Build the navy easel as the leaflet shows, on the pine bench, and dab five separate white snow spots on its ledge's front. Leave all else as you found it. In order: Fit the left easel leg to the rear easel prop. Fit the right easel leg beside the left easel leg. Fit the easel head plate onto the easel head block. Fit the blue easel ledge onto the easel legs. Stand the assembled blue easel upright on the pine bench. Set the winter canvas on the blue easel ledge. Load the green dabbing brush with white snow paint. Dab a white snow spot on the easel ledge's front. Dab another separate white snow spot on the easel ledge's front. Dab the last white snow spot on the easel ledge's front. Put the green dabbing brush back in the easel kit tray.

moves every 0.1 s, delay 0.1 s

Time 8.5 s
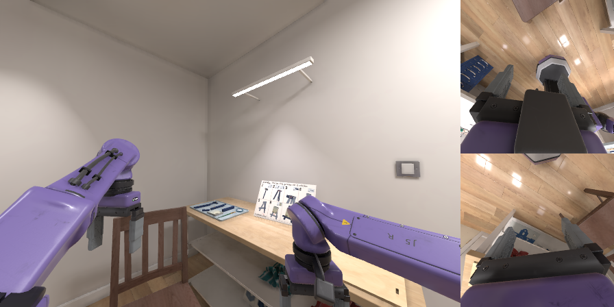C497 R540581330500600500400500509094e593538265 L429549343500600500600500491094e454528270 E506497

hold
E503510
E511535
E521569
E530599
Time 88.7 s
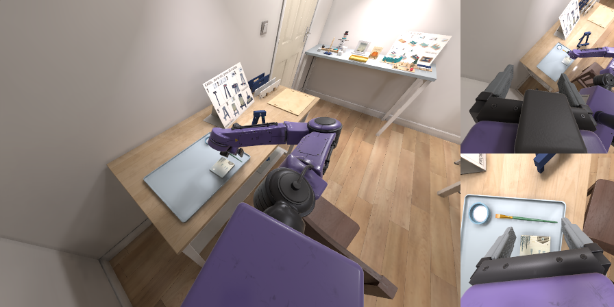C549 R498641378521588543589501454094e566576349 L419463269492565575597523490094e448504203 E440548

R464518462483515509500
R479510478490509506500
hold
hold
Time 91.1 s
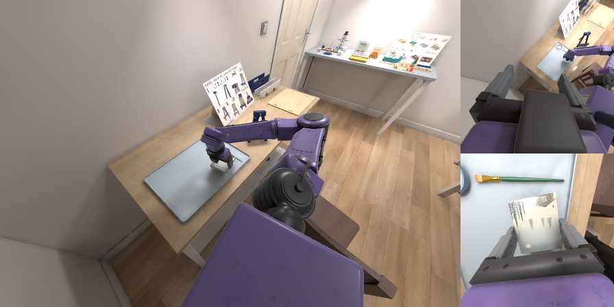C548 R491645371509598519592499462084e568577348 L419463269492565575597523490094e449503203 E440548

R518493513487459503500
R518494512487459502500
R519495512486459501500
R520494512486459499500
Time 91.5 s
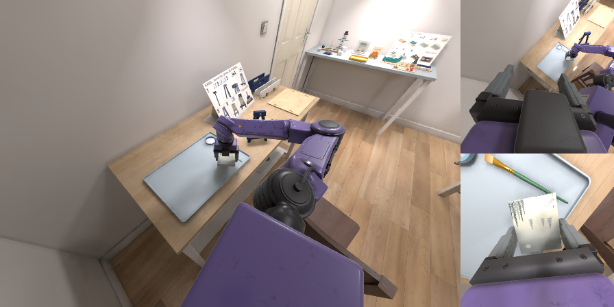C548 R496643375500600507600499505084e574578342 L419463269492565575597523490094e448504203 E440548

R521494512486458497500
R522494512487458495500
R522494513488458494500
R522494513488458493500
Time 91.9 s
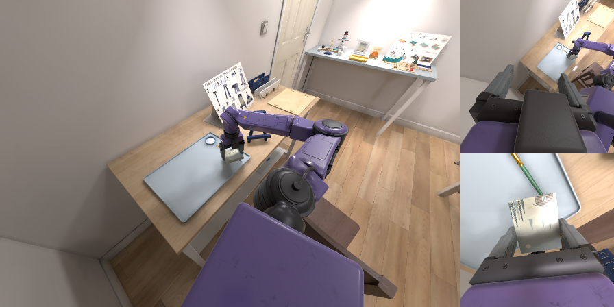C549 R503642379505600493587499549084e574577343 L419463269492565575597523490094e448504203 E440548

R523494513489458491500
R524494514490459490500
R524494515491459489500
R524493516493459488500
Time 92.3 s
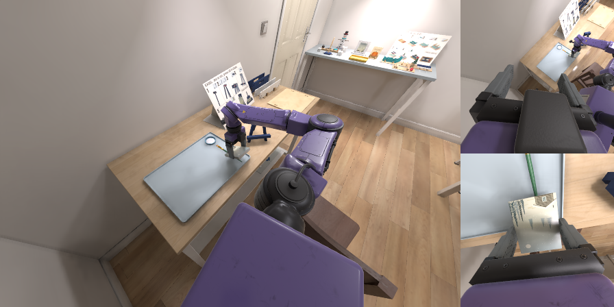C548 R511640383519597487557500582084e570574346 L419463269492565575597523490094e448504203 E440548

R524493516494458487500
R524493517495458486500
R524493518497458486500
R524493519499458485500
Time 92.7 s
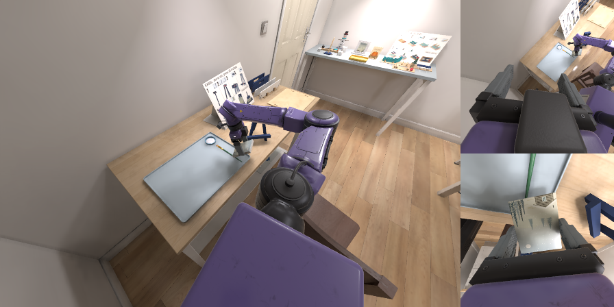C548 R518638389537593495515500599084e568572348 L419463269492565575597523490094e448504203 E440548

R523492520501458485500
R522492521502458486500
R522492521503459486500
R521492521505459486500e517490486
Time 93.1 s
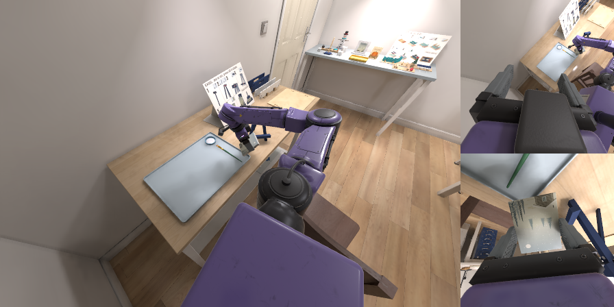C548 R526636395548586516469499595084e570571346 L419463269492565575597523490094e448504203 E440548

R520492522507459487500
R519492522508458488500
R517492522509458489500
R516491521510459490500
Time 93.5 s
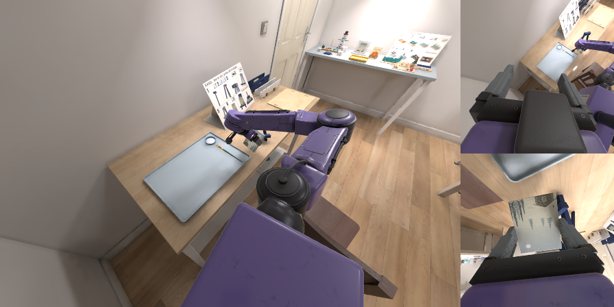C548 R532633403546577545430499572084e578567340 L419463269492565575597523490094e449504203 E440548

R516491521511459492500
R515491520512459493500
R514492520513458495500
R512492519514458496500
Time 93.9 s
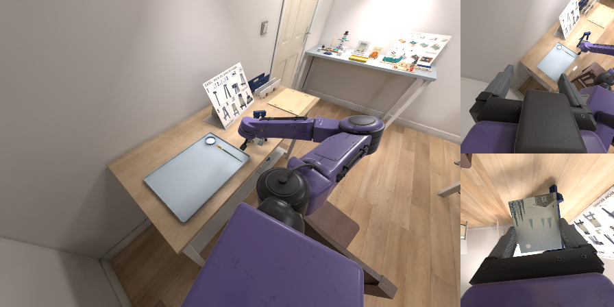C548 R537631410526566570406500534084e588565327 L419463269492565575597523490094e449504203 E440548

R511492517514458498500
R511492515513460499500
R508494510510471500500
hold
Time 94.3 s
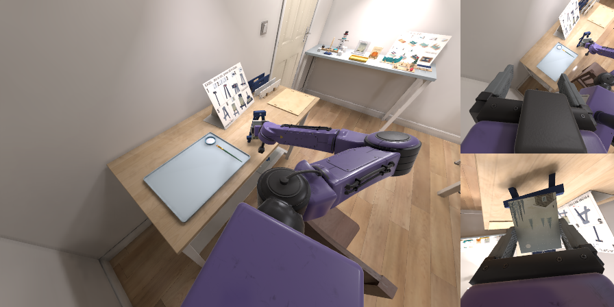C548 R540628415494555583400501492084e595566312 L419463269492565575597523490094e448504203 E440548

hold
hold
hold
hold
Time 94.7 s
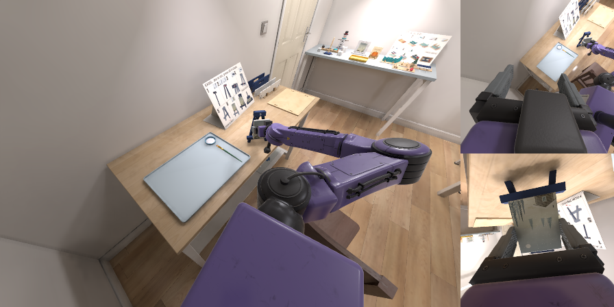C549 R540628415489553584401501486084e596566310 L419463269492565575597523490094e449503203 E440548

R500502511500499501500
R499505522
R498507527
R497508524499499500500
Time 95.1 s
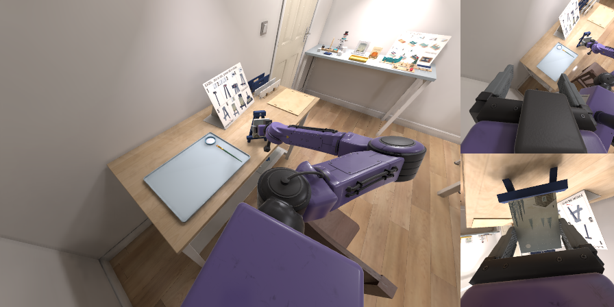C548 R540629421488553584401500486084e594567314 L419463269492565575597523490094e449503203 E440548

R498507515
R499505507
hold
R500501500
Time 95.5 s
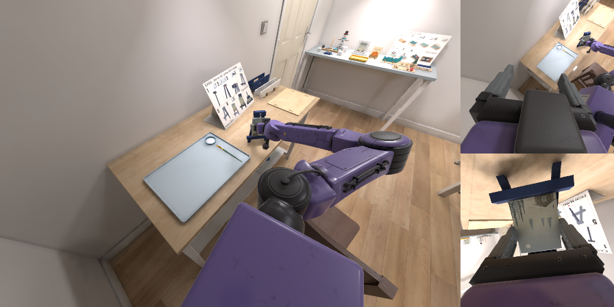C548 R540631424487554583401500485084e593567317 L419463269492565575597523490094e449503203 E440548

hold
hold
hold
hold
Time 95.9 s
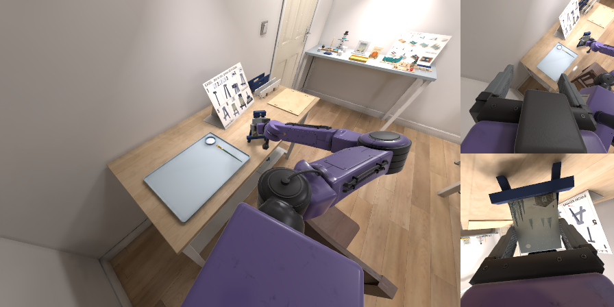C549 R540631424487554583401500485084e593568317 L419463269492565575597523490094e449503203 E440548

R500499500501500500508
hold
R500500500500500500510
hold
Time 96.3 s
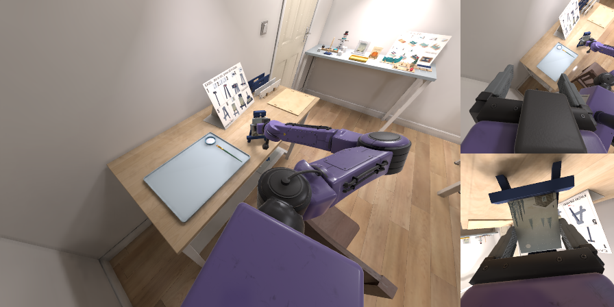C548 R540631424487553584401500485094e593568317 L419463269492565575597523490094e449503203 E440548

R500499497
R501490483500501500500
R502482469498504500500
R498486465491515500500
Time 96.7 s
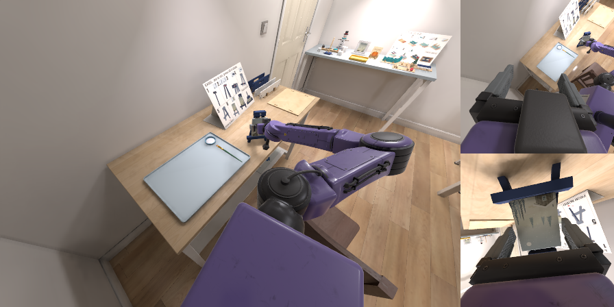C549 R540630422488554583401500486094e593567316 L419463269492566575597523490094e449503203 E440548

R493496469482527500500
R487508475475537502500
R482516478471541504500
R479519479470543508500
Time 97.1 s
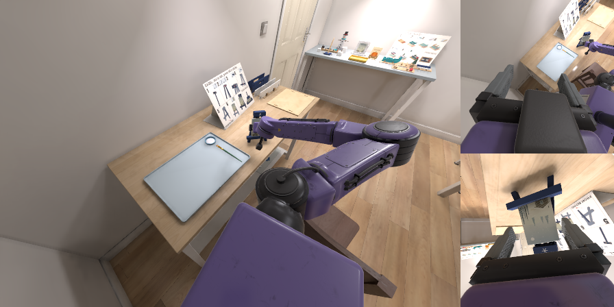C548 R538629412512570570402498519094e590560323 L419463269492565575597523490094e449504203 E440548

R476519478471544511500
R474517477473545514500
R472516477475545517500
R470515479477544520500
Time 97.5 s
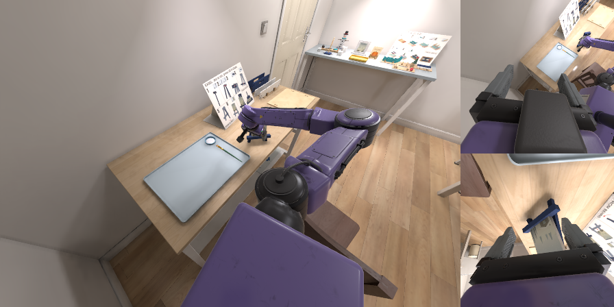C548 R530635406527589536423498563094e580564337 L419463269492565575597523490094e449503203 E440548

R469514481480544523460
R468514482483543525460
R468513484486544527460
R467512485490543528473
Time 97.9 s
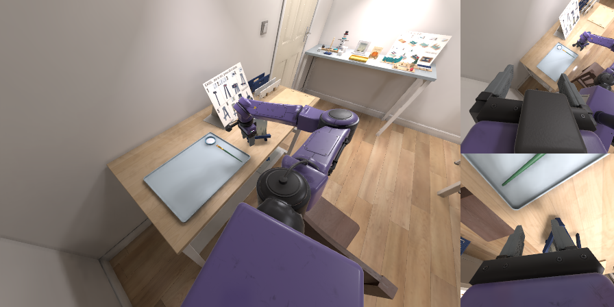C549 R521640400512599506461499592054e576569341 L419463269492565575597523490094e449503203 E440548

R467511487493544529500
R467511489497544530500
R467511492501544530500
R467510493505544530500e523519472
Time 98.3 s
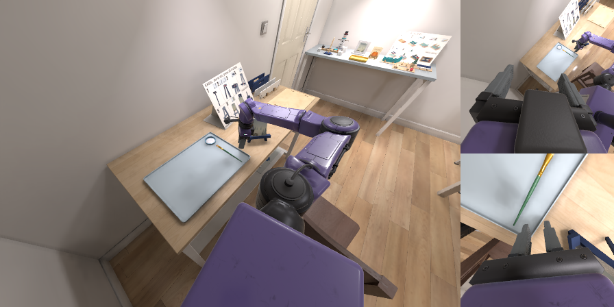C549 R510643396482598503509499600029e580574338 L419463269492565575597523490094e449503203 E440548

R468510494508544529500e523520469
R469509495512544529500
R471508496514542526500
R478504496511530520500
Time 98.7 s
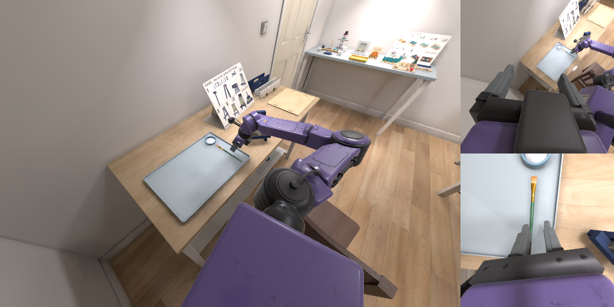C548 R501647395462588527555498584029e586580329 L419463269492565575597523490094e448504203 E440548

hold
R493499498
R497500499502502502500
R499500500
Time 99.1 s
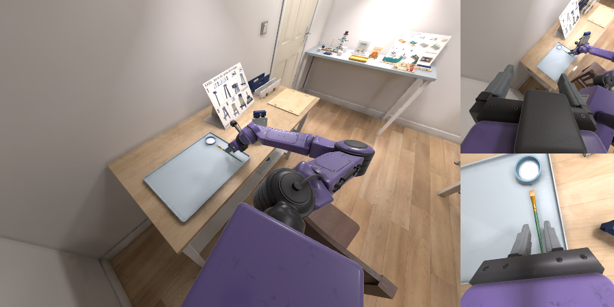C548 R498647394457582537566500575029e588583326 L419463269492565575597523490094e448504203 E440548

hold
hold
R495508503501499501500
R490517507501498502500
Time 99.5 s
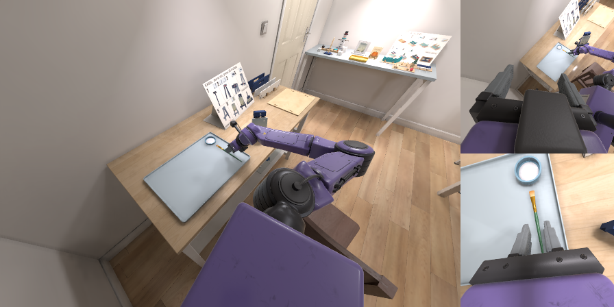C548 R498647394457582538566500575029e588583326 L419463269492565575597523490094e448504203 E440548

R488521510
R489520509501498501500
R493514507
R495509504
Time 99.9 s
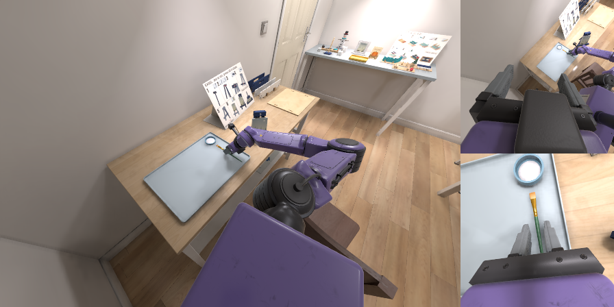C549 R494654397455581538565500576029e584585330 L419463269492565575597523490094e448504203 E440548

hold
R499501500500500500471
R500500500
R500500500
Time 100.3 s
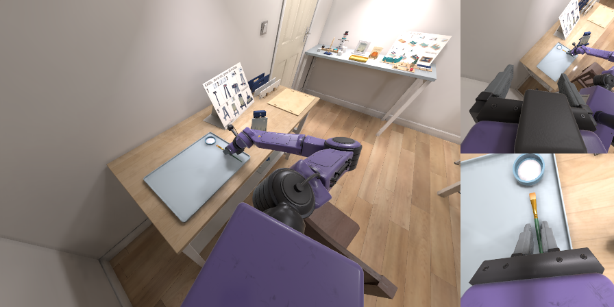C548 R493655398455581538565500576007e584585331 L419463269492565575597523490094e448504203 E440548

hold
R500497500
R498485502498500498500
R495472505496500495500
R488468511490501488500
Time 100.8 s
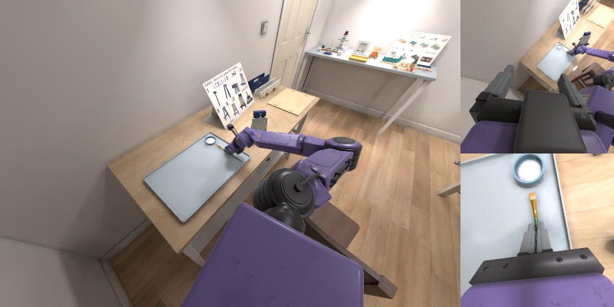C548 R493653398456581537565500576007e583584332 L419463269492565575597523490094e448504203 E440548

R482472517483501480500
R476476521478501475500
R473479522476501473500
R472483520476501473500
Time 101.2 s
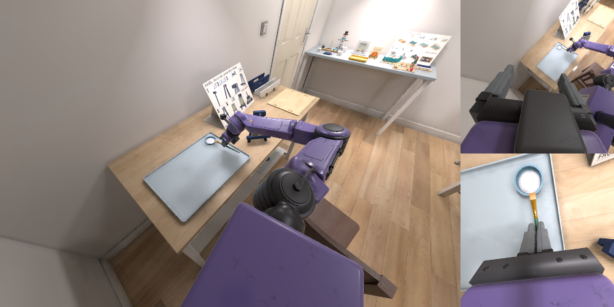C548 R488644404474594523565500576007e568576348 L419463269492565575597523490094e448504203 E440548

R474486518478501476500
R481489512485501483500
hold
hold
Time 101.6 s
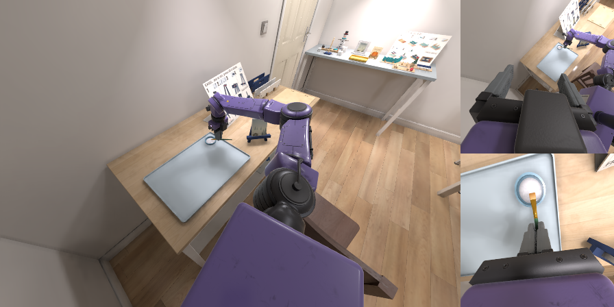C549 R481640409498600501566501575007e547570358 L419463269492565575597523490094e449504203 E440548

R499498500
hold
hold
hold
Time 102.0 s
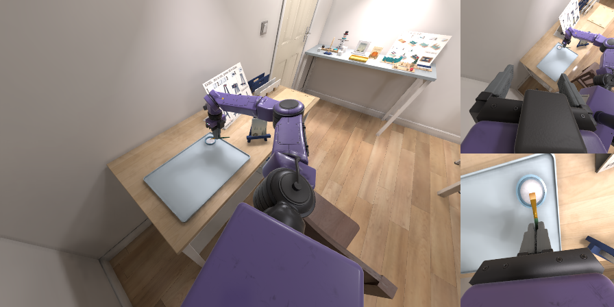C548 R480640409500600500566500575007e546570358 L419463269492565575597523490094e448504203 E440548

hold
R499506499
R499511498500500499500
R499513498
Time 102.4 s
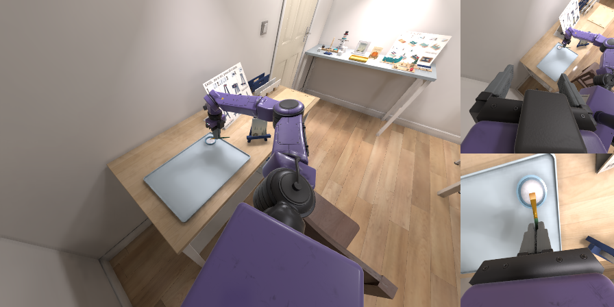C548 R480641409500600500566500575007e546570359 L419463269492565575597523490094e448504203 E440548

R499511499
hold
hold
hold
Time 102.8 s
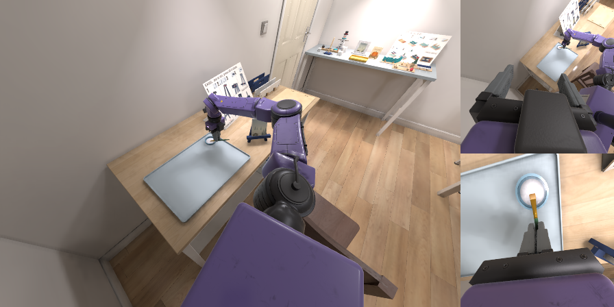C548 R480644409501600500566500575007e545570359 L419463269492565575597523490094e448504203 E440548

hold
hold
R501487499
R505476498500501500500
